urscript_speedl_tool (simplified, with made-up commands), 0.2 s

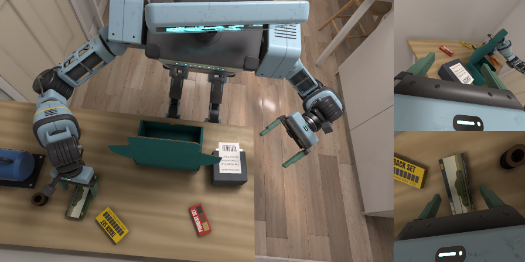R -330 848 137, -6 94 -34, -98 0 18, 92. L 297 689 246, -79 23 -56, -61 -29 74, 110. Base. Camera 888, 7 92 40, 100 -8 0

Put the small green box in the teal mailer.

right: speedl(in_tool([0.001, -0.001, 0.076, 0.00, 0.00, 0.00]), a=5)
right: rq_move(42)
left: speedl(in_tool([0.000, 0.000, 0.000, 0.00, 0.00, 0.00]), a=5)
left: rq_move(0)
set_base([0.000, 0.000, 0.00])
